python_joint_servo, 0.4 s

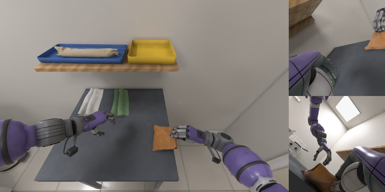R joints 33 35 -23 68 142 -77 -124, 417 -143 36, 26 82 -50, 0 52 85, 0, tips 14 38 126, 17 52 126, 4 50 126, -13 47 122. L joints 83 73 -94 124 23 -21 47, 433 172 88, 20 -17 -97, -74 62 -26, 51, tips 15 -14 124, 21 -79 125, 4 -79 125, -12 -80 122. Torso joints 435. Base. Head 0 45. Camera 166 0 560, 71 0 -70, 0 -100 0
right.servo_j([0.580, 0.616, -0.400, 1.183, 2.478, -1.349, -2.157])
right.gripper.move(0.000)
right.move_thumb(0.014, 0.038, 0.126)
right.move_index(0.017, 0.052, 0.126)
right.move_middle(0.004, 0.050, 0.126)
right.move_ring(-0.013, 0.047, 0.122)
left.servo_j([1.453, 1.280, -1.635, 2.157, 0.404, -0.362, 0.817])
left.gripper.move(0.051)
left.move_thumb(0.015, -0.014, 0.124)
left.move_index(0.021, -0.079, 0.125)
left.move_middle(0.004, -0.079, 0.125)
left.move_ring(-0.012, -0.080, 0.122)
torso.move(0.435)
base.move(0.000, 0.000, 0.000)
head.move(-0.001, 0.780)

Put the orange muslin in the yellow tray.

right.servo_j([0.538, 0.634, -0.358, 1.362, 2.487, -1.264, -2.054])
right.move_thumb(0.018, 0.067, 0.114)
right.move_index(0.020, 0.034, 0.119)
right.move_middle(0.005, 0.042, 0.122)
right.move_ring(-0.013, 0.048, 0.121)
